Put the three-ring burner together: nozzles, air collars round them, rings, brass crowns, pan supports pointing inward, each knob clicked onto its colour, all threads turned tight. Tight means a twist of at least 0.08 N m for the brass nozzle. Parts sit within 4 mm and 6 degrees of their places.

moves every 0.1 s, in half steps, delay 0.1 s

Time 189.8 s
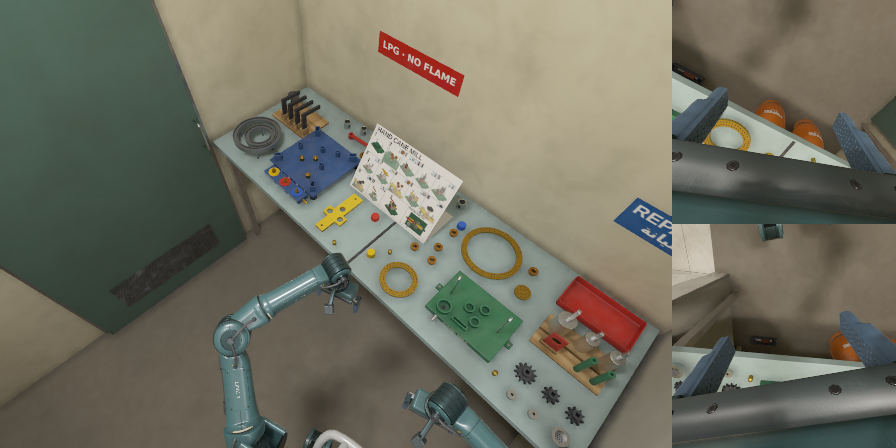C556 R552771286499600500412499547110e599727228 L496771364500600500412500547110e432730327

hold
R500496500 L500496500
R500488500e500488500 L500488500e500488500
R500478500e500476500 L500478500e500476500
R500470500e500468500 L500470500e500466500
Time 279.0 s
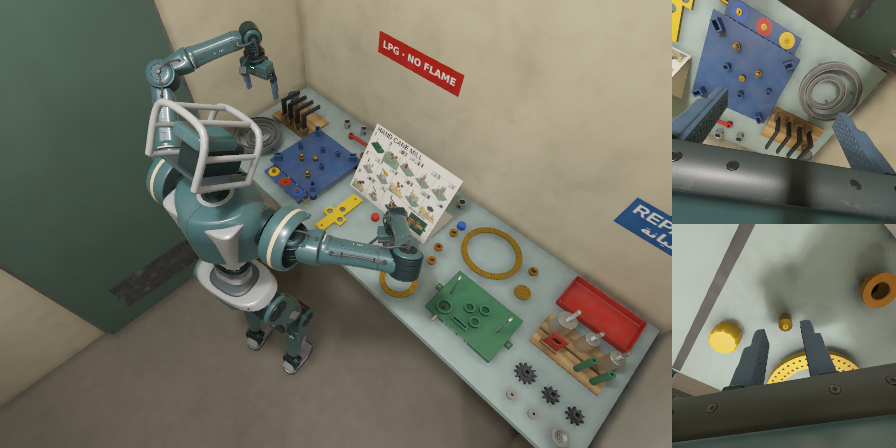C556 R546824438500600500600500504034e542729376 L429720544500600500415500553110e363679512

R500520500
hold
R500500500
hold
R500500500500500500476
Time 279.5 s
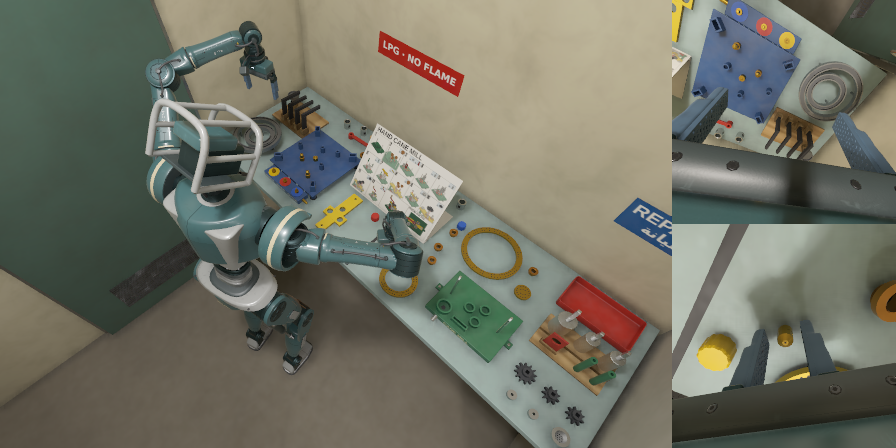C556 R545828438500600500600500504034e542729377 L429720544500600500415500553110e363679512

hold
hold
hold
hold
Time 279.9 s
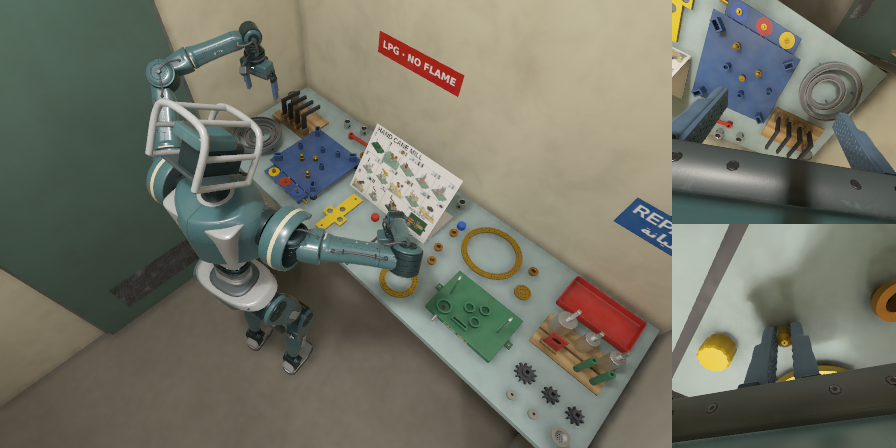C556 R546828438500600500600500504015e542729377 L429720544500600500415500553110e363679512

hold
R500494500500498500495
R496470505500494500504
R489446514500486500500
R470444540498462499500
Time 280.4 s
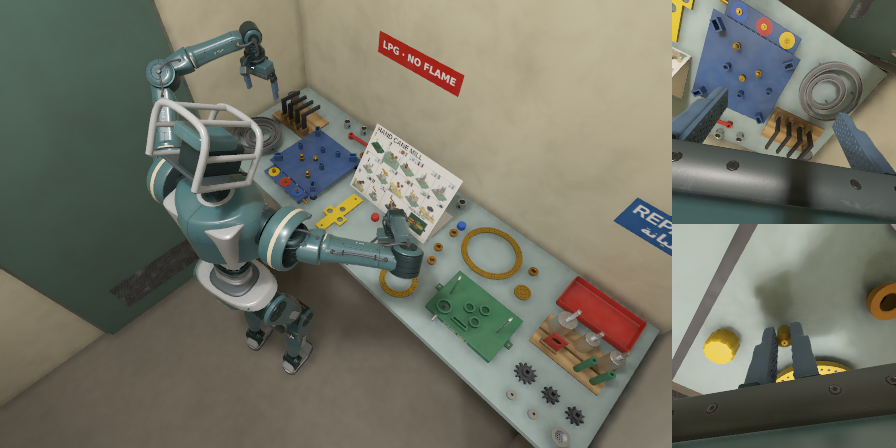C556 R544822440500600501600500509015e542728375 L429720544500600500415500553110e363679512

R449454567498436499500
R439470580500424500500
R437482583499420502500
R435488582499420502500
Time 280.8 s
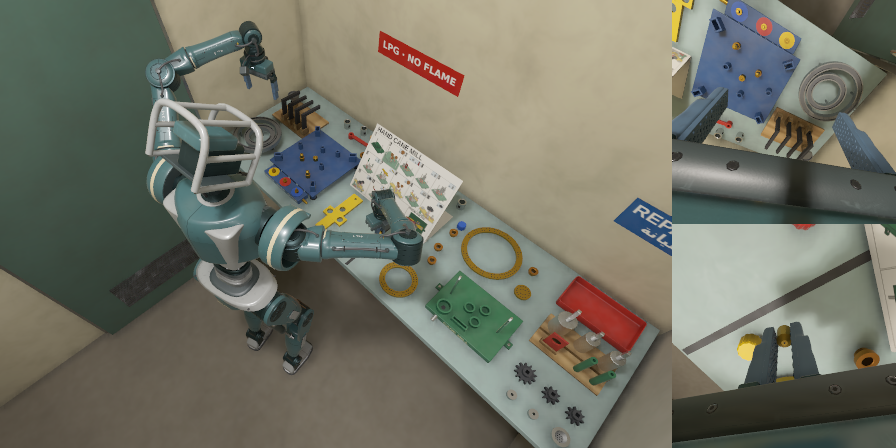C556 R532815456500600500580500560015e543726389 L429720544500600500415500553110e363679512

R434488583500420500500
R434488583500420500500
R437486583500420500500
R438486581500418500500
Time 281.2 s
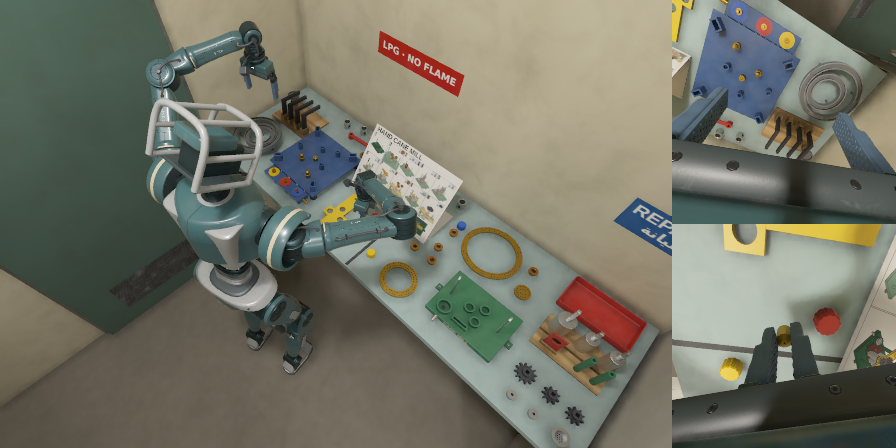C556 R518812474500600499530501595015e541726410 L429720544500600500415500553110e363679512

R437488583502418501500e469496590
R437488580500420500500
R435486582500420500500
R437488583500420500500
